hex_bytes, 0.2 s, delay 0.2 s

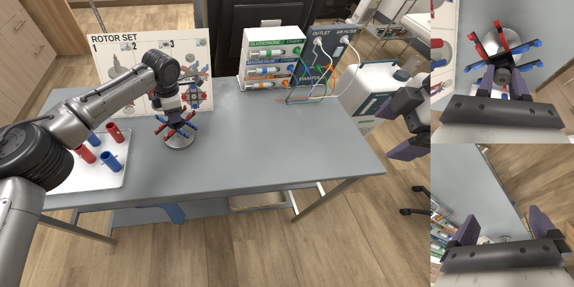R 355 297 232, -1 100 1, -24 1 -97, 94. L -137 462 433, 0 100 0, 35 0 -94, 31. Base. Camera 588, 0 82 57, 100 0 0

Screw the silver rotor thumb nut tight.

800800800800800800000800800800800800800803800800800
